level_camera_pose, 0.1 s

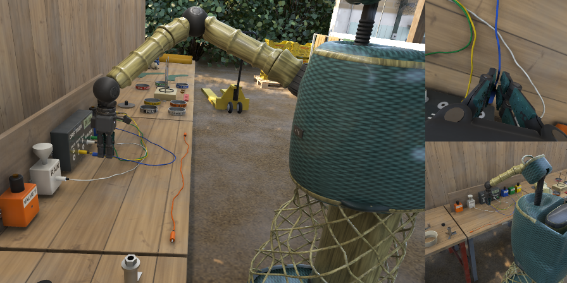R -346 493 1054, -4 100 -1, 8 -1 -100, 12. Base. Camera 575, 3 37 93, 100 -9 0
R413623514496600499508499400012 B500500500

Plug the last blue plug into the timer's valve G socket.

R407627516495600499505500400000
